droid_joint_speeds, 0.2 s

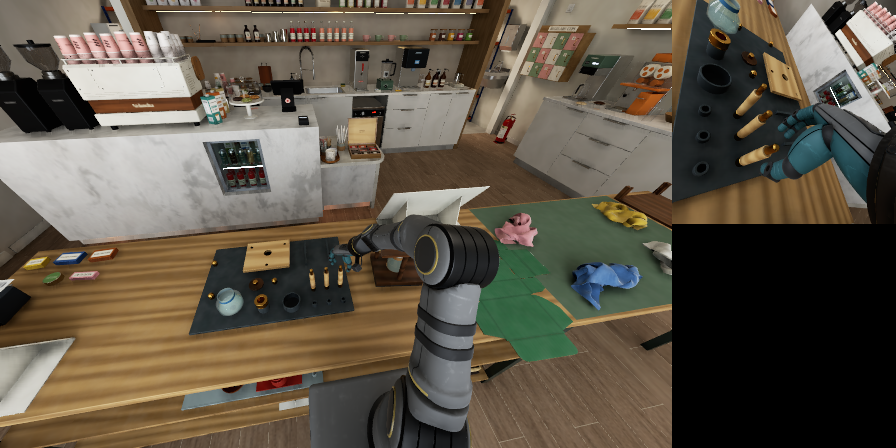R joints 24 29 23 109 43 26 -88, 512 55 939, 0 0 -100, 70 71 0, 49, tips 13 8 104, 20 70 105, 6 69 105. Torso joints 590. Base. Head -9 41. Camera 23 146 1570, 74 -11 -66, -15 -99 0

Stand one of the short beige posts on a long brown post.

[0.09, 0.28, 0.11, 0.01, 0.13, -0.24, -0.29, 0.47, 0.000, -0.012, 0.000, 0.000, 0.009, 0.000, 0.000, 0.011, 0.000, 0.001, 0.000, 0.000, 0.00, 0.00, 0.00]
